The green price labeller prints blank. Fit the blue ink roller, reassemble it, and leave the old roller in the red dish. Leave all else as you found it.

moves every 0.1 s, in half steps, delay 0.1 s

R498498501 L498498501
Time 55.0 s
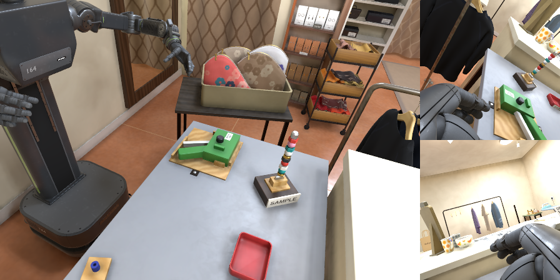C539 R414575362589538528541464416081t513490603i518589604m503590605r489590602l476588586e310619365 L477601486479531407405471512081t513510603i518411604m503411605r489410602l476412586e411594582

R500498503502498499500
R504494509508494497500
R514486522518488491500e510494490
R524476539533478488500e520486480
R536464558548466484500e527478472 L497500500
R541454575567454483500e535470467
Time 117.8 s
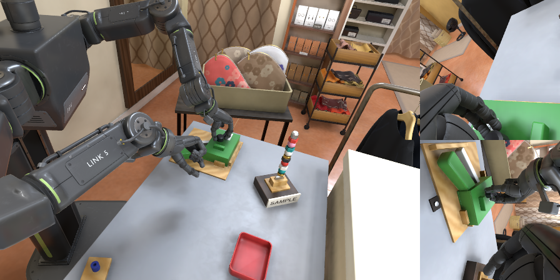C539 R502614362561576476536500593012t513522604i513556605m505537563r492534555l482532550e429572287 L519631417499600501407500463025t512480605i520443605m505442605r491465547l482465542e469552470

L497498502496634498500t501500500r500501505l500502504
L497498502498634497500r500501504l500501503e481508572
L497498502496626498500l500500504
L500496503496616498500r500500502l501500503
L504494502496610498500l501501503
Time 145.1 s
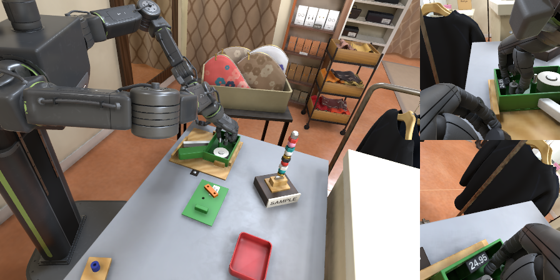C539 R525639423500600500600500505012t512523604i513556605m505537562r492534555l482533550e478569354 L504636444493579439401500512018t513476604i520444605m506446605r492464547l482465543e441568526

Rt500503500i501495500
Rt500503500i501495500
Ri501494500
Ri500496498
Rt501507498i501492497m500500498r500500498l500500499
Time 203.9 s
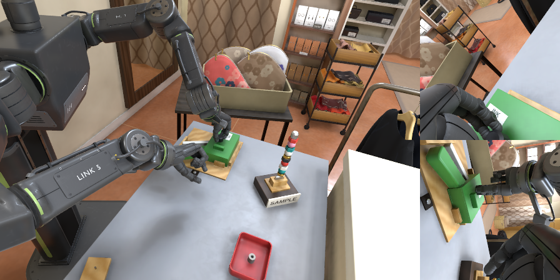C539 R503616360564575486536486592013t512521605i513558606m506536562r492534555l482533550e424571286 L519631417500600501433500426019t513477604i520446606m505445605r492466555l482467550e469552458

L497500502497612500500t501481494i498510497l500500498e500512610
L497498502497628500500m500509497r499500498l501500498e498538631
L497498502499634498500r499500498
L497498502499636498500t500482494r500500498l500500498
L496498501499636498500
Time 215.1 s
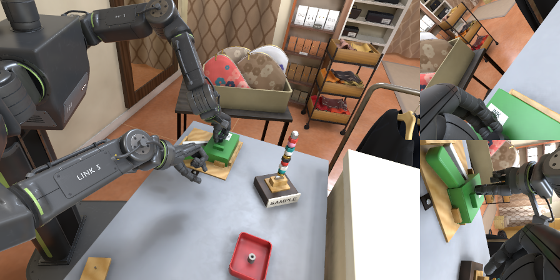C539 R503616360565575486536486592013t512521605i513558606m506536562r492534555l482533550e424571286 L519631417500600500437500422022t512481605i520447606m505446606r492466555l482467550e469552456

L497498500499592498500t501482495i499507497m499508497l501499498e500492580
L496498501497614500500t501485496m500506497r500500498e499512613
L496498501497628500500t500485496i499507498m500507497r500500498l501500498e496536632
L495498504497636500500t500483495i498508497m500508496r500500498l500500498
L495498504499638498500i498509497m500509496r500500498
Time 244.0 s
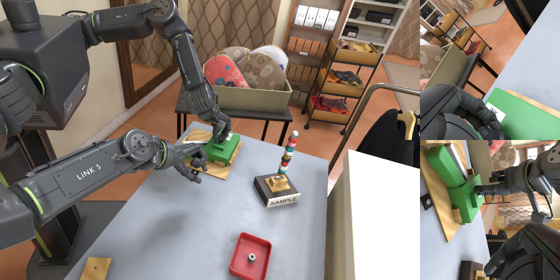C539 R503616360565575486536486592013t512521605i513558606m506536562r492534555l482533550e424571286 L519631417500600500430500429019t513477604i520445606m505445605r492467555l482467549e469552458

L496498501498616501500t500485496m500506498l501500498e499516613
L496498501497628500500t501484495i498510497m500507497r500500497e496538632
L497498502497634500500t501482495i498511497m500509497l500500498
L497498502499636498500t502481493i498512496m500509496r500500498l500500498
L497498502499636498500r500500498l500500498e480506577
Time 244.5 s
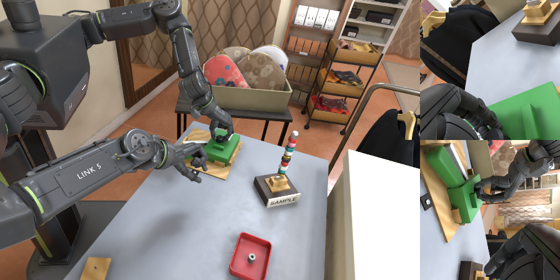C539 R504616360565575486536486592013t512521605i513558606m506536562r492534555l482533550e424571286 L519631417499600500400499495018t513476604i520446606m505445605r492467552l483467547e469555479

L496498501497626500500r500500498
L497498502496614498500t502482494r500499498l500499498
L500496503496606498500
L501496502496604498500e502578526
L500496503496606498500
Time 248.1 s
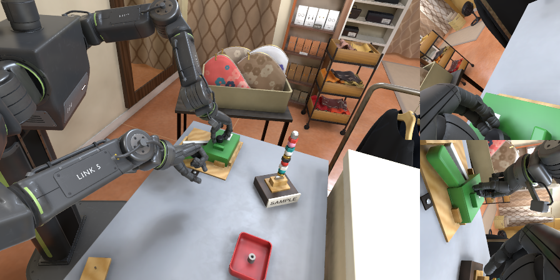C539 R503616360564575486536486592013t512521605i513558606m506536562r492534555l482533550e424571286 L519632417500600500424500435031t513483605i520440605m505439605r492466555l482467550e470554463

hold
L497498502
L497498502501498502500
hold
hold
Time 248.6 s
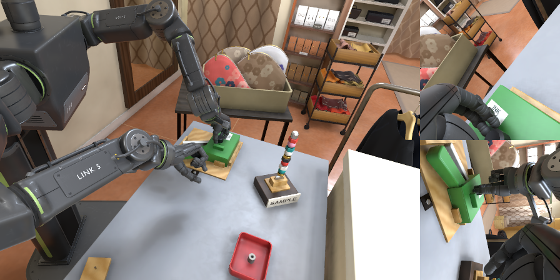C539 R503616360565575486536486592013t512521605i513558606m506536562r492534555l482533550e424571286 L519631417500600500442500419031t513483605i520440605m505439605r492466555l482467550e469553455

Lt500497499i500501500m500502500
Lt500494499i500504500m500505500
L498498504499504498500t500495500
L498498504499506498500t500496500i500504500m500505500
L498498501500512500500t500502500i500504500m500505500
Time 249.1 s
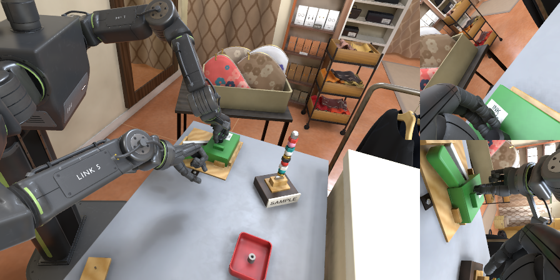C539 R503616360565575486536486592013t512521605i513558606m506536562r492534555l482533550e424571286 L519631417500600500442500419023t513478604i520443605m505443605r492466555l482467550e469553455

L498500501500520500500i500504500m500505500e503504518
L498500501500540500500t499500500i499500500m500501500
L497500502500564500500t500491498i499502499m500503498
L496498501500590500500t501483496i499506498m500507497r500500497l500500498e500496577
L496498501498610501500t502481494i499509497m500509496e500516610
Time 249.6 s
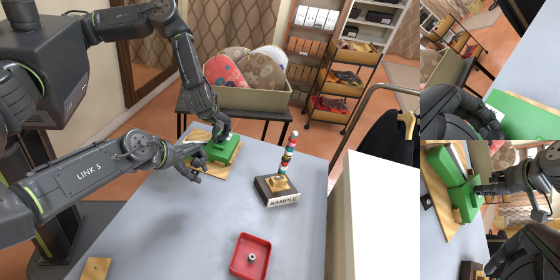C539 R503616360564575486536486592013t512521605i513558606m506536562r492534555l482533550e424571286 L519632417500600500426500433021t513479604i520445605m505446605r492466555l482467550e470552460

L496498501497622500500t500486496m500507497e497538627
L498498501497626500500t499489497i499508498r500500498l501500498
L497498500499628498500m500506498r500500498
L497496500499628498500r500500498l501500498e482508576
L494498499499618498500t497486496i499509498m500506498r500500498l500500498
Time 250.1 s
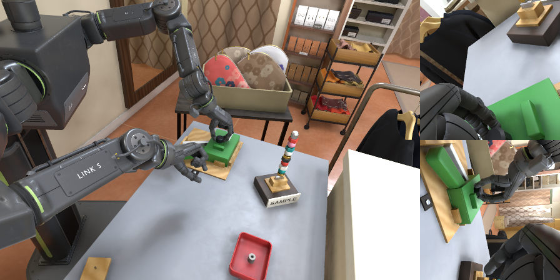C539 R504616360565575486536486592013t512521605i513558606m506536562r492534555l482533550e424571286 L519632417499600501401499510018t515476604i519444605m505448605r492466551l483467547e468556483

L496498498497600500500t497484495i499511497m500506497r500500498
L496496498496566498500t495482494i499513496m500506497r500500498l500500498e495500516
Lt493484494r500499498
Lt491484494l500499499
L495500496500504500500t490484494l500499499
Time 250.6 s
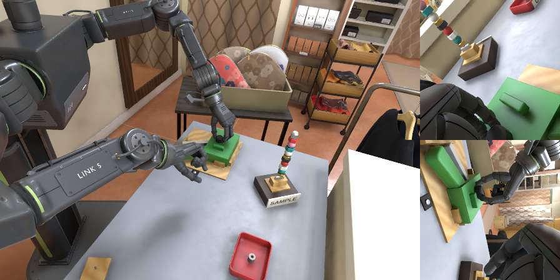C539 R504616360564575486536486592013t512521605i513558606m506536562r492534555l482533550e424571286 L519631417500600500426500567016t519475604i520443606m503450604r492466549l482467544e466556491

L495500496
Lt488484494r500499499l500499499
Lt491485495m501504498
Lt494493498i500506498m501502499
Lt501500500i500499500m500499500r500501501l500501501
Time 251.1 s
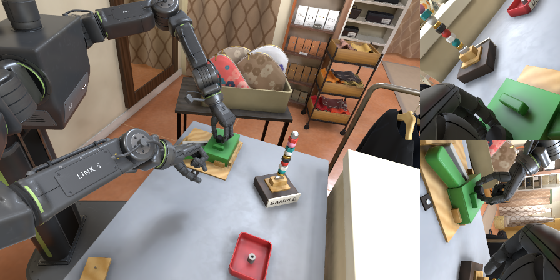C539 R503616360564575486536486592013t512521605i513558606m506536562r492534555l482533550e424571286 L519631417501600500427501568016t519475604i520443606m503450604r492465547l482465543e466556491

Lt500501500
Lt500502500i499498500m500498500
Lt499502500i500498500m500497500
Lt499503500i500497500m500495500
Lt496505500i500497500m501490501r500500502l501501502
Lt495504501m502490501r500500503l501502502
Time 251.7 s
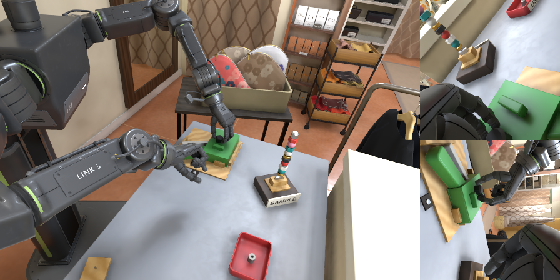C539 R503616360564575486536486592013t512521605i513558606m506536562r492534555l482533550e424571286 L519631417501600500427501569023t520478604i520440606m503446604r492466548l482466544e466556491

Lt495503501m502494501l500501504
Lt496502500r499499504l500500503
L497488502m501501500r500500503
L497472502l501500501
L496450505r500500502l500500501
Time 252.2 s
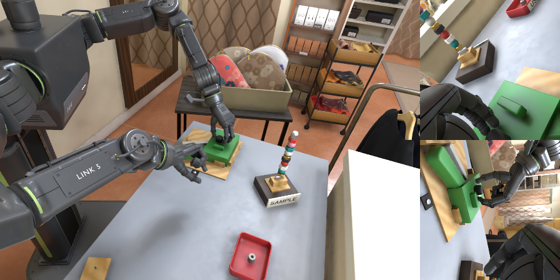C539 R503616360564575486536486592013t512521605i513558606m506536562r492534555l482533550e424571286 L519631417500600500427500569033t513483604i520438606m505438605r492465553l482467548e466556491

L495432514499500498500l500500502
L494428525493498490500r500500501
L489438538483496480500r500501501
L483454550476494471500
L477466560469492466500
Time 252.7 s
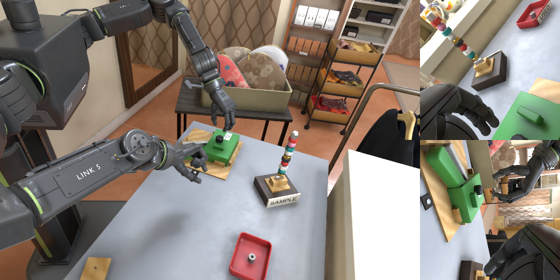C539 R503616360565575486536486592013t512521605i513558606m506536562r492534555l482533550e424571286 L518619420505600497427506568033t513483604i520438606m506438605r492466555l482467550e462550497

L476472565468492464500
L477474567465492463500
L479474568467492462500
L480476570467492462500
L481478564472492466500
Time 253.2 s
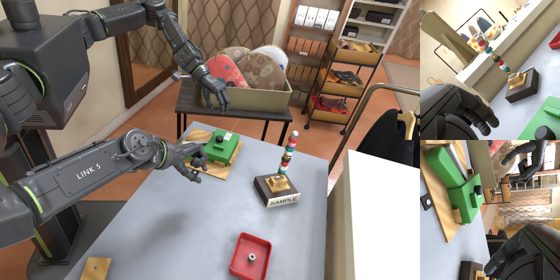C539 R503616360565575486536486592013t512521605i513558606m506536562r492534555l482533550e424571286 L515612432531592476429539558033t513483604i520438606m506439605r492466556l482467550e448563519

L483482558476494471500
L488488541483496478500
hold
hold
hold
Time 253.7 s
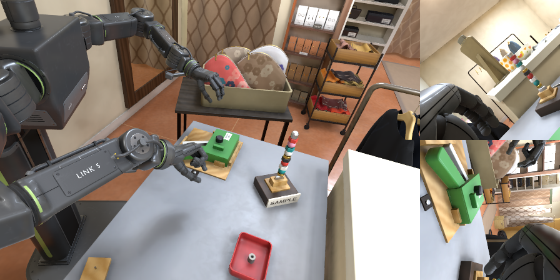C539 R503616360565575486536486592013t512521605i513558606m506536562r492534555l482533550e424571286 L513608442549579464437561548033t513483604i520438606m506439605r492466556l482467550e435577530

hold
hold
hold
hold
hold
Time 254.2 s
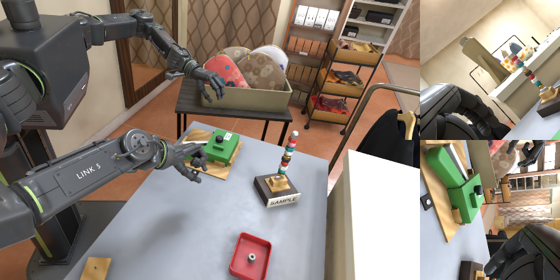C539 R503616360565575486536486592013t512521605i513558606m506536562r492534555l482533550e424571286 L513609442549579463437561548033t513483604i520438606m506439605r492466556l482467550e434578530

hold
hold
hold
hold
hold
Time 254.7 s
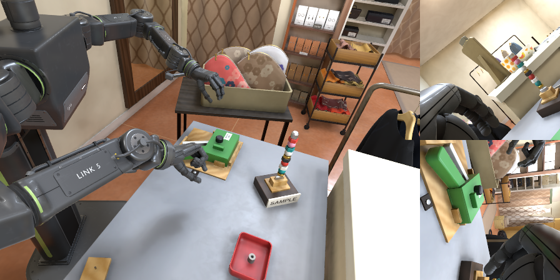C539 R503616360565575486536486592013t512521605i513558606m506536562r492534555l482533550e424571286 L513609442549579463437561548033t513483604i520438606m506439605r492466556l482467550e434578530

done
